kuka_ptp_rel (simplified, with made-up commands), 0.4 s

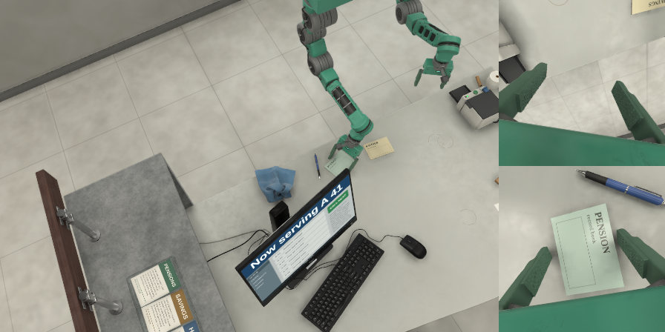R joints -2 -23 44 71 120 98 43, 452 -342 16, 19 -50 -85, -93 -36 0, 104. L joints -11 -48 91 75 117 158 -87, 366 141 244, 2 -9 -100, -54 -84 7, 104. Torso joints 303. Base. Camera 1207 -924 1963, -43 8 -90, 40 91 -11

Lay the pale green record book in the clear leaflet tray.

R: PTP_REL {A1 0.00, A2 0.11, A3 -0.01, A4 -0.15, A5 -0.13, A6 0.12, A7 -0.07}
R: GRIP(82.9)
